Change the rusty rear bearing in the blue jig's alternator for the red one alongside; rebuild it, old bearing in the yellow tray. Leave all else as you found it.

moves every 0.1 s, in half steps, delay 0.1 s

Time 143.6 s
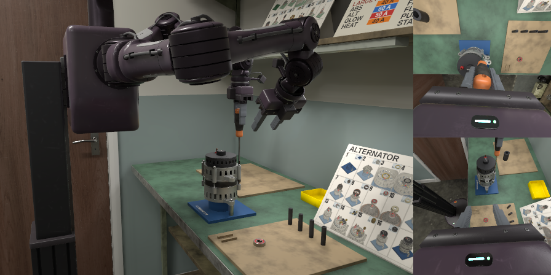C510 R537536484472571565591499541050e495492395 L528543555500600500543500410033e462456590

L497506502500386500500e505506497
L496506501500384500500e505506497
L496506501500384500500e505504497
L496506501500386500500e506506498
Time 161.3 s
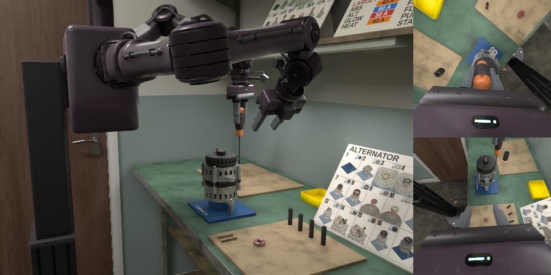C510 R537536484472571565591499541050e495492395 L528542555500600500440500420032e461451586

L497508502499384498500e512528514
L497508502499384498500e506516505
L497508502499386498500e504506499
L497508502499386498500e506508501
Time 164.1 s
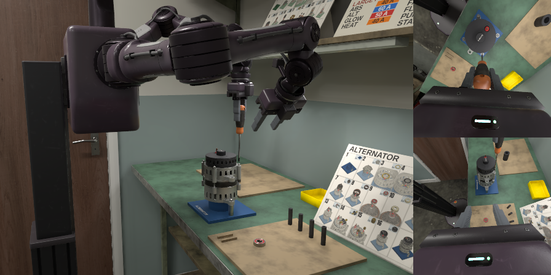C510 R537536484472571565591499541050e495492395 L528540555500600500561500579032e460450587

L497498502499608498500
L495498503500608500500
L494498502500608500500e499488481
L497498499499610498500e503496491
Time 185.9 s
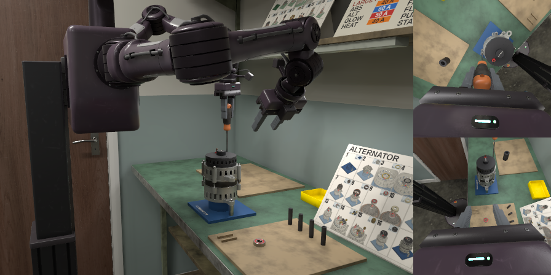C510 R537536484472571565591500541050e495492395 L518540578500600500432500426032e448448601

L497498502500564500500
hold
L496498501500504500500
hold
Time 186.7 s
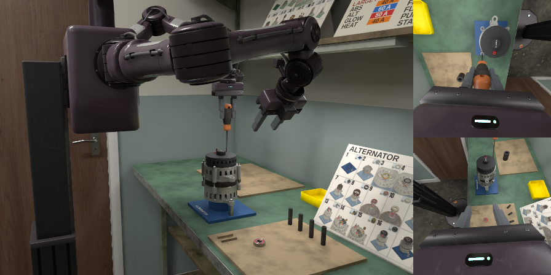C510 R537536484471571565591500541050e495492395 L518541578500600500406500467032e448448601

L496512501499492498500
L496508501499452498500
L497506502500410500500
L497506502498390501500
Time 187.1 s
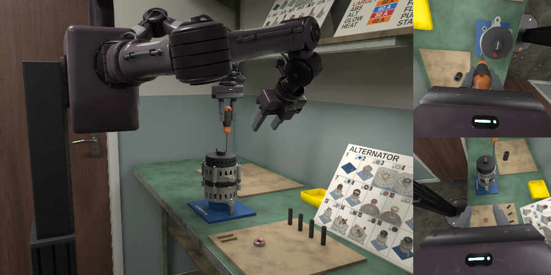C510 R537536484472571565591500541050e495492395 L518543578500600500408500460032e449450602

L497506502497386499500
L496506501499384498500e507524514
L496506501499384498500e507510503
L496506501499384498500e506508501
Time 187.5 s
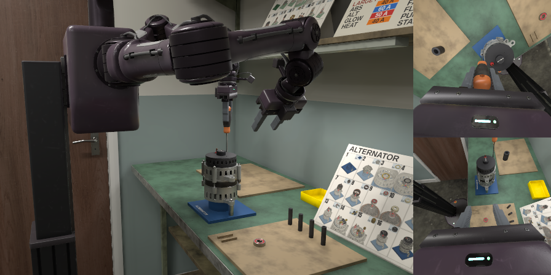C510 R537536484472571565591500541050e495492395 L518543578500600500477500403032e450456606

L496506501500384500500e504506499
L497506499500386500500e507508500
L498506501497386499500e504504499
L497506502497384499500e503500498
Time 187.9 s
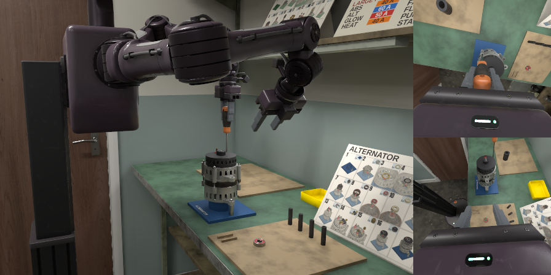C510 R537536484472571565591499541050e495492395 L518543578500600501559501419032e450456606

L496506501499384498500e503504498
L497506499499384498500e504506499
L497506499499384498500e504506499
L497506499499386498500e506506501
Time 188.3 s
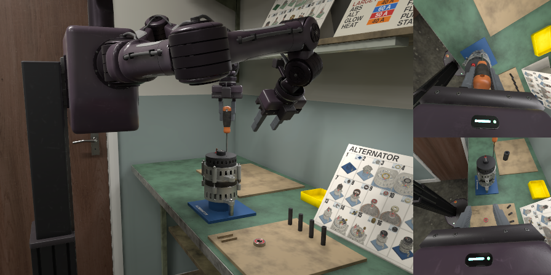C510 R537536484472571565591500541050e495492395 L518543578500600500600500493032e450456605

L497506499499386498500e504506502
L498506501499384498500e504506502
L497506502499384498500e503506501
L497506502499386498500e502502499
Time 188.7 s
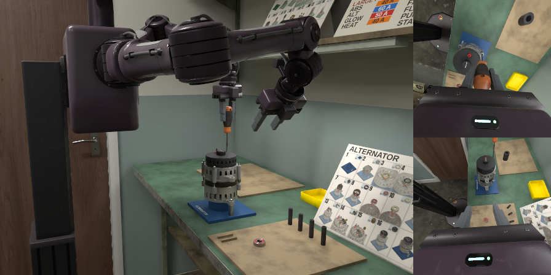C510 R537536484472571565591499541050e495492395 L518543578500600501577500564032e450456605

L498506501499386498500e503504501
L498506501499384498500
L497506502499392498500e504506502
L497506502499434498500
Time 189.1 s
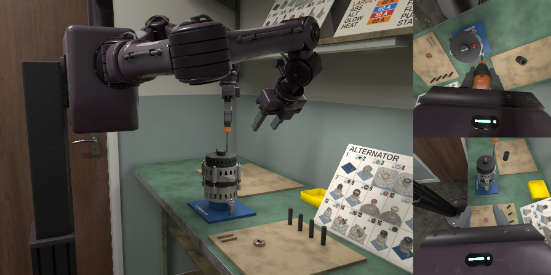C510 R537536484472571565591499541050e495492395 L518543577500600500490500600032e450457606

L496506501500476500500
hold
hold
L496496501500506500500
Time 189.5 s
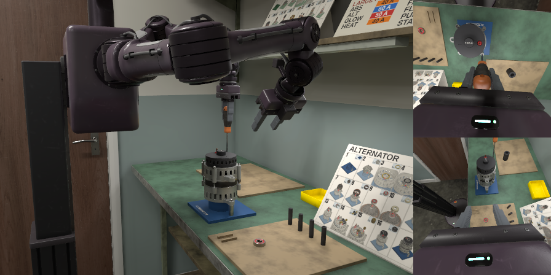C510 R537536484472571565591499541050e495492395 L518543578500600500462500592032e450456606

L496488501499514498500
L496484501499526498500
L494486502500540500500
L496492501500568500500e502480482
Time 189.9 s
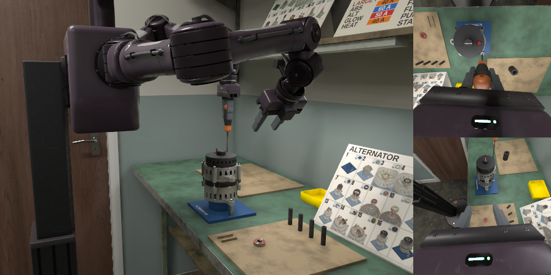C510 R537536484471571565591500541050e495492395 L518541578501600500469500595032e449455606

L497496499500594500500e501476477
L496498501500606500500
L497498502500608500500
L497498502500608500500
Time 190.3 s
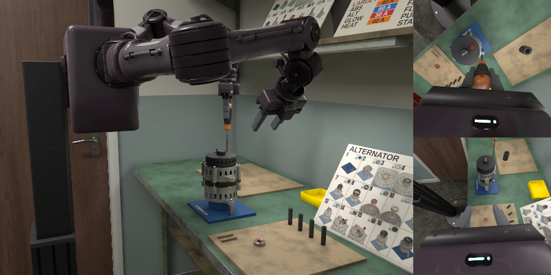C510 R537536484472571565591499541050e495492395 L518540577500600500535500594032e448450603

L494500502502608499500e504492488
L496498501502610499500e505502497
L497498502500610500500
L497498502500608500500e506502498
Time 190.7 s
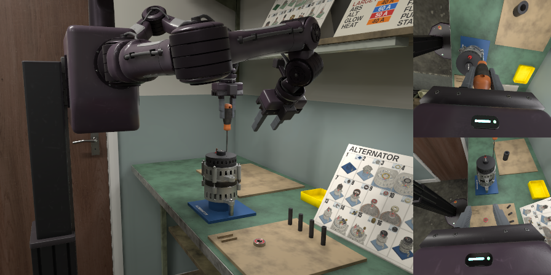C510 R537536484471571565591500541050e495492395 L518540577500600500593500537032e448448601

L498498501500608500500e506508501
L497500502500608500500
L496500501500608500500e506504498
L497498499499610498500
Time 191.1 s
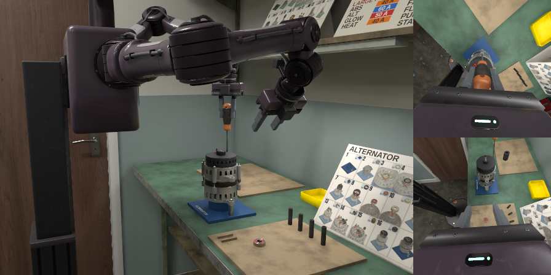C510 R537536484471571565591500541050e495492395 L518540578500600500590500457032e448448600

L496498501500610500500e506502498
L496498501500608500500
L497498502500608500500e505504497
L497498502500608500500e506508501
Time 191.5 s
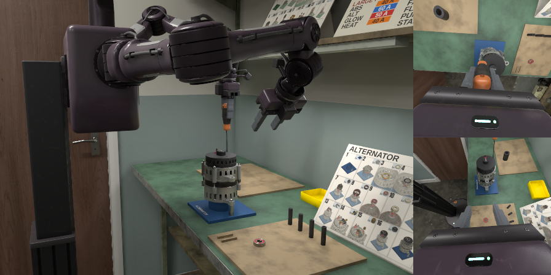C510 R537536484472571565591500541050e495492395 L518540577500600500539500408032e448448601

L497500502500610500500
L496498501500610500500e506502498
L497498499500608500500
L498498501500608500500e506506498
